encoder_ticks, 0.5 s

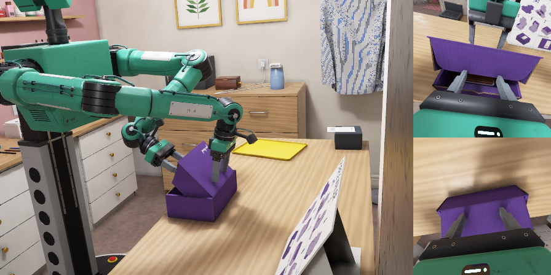R joints 86 5 -104 56 102 -84 43, 667 -16 113, -20 -3 -98, 11 -99 1, 80. L joints 88 3 -123 111 26 -96 131, 541 -30 123, 85 10 -51, 12 -99 0, 70. Torso joints 680. Base. Camera 1219 -1079 586, -47 84 -28, 88 46 -8
3023,2108,860,2685,3214,1089,2536,80,3052,2085,646,3312,2343,956,3535,70,680,0,0,2048

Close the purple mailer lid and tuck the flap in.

3034,2156,819,2830,3133,1209,2639,80,3021,2060,624,3322,2324,915,3570,70,680,0,0,2048
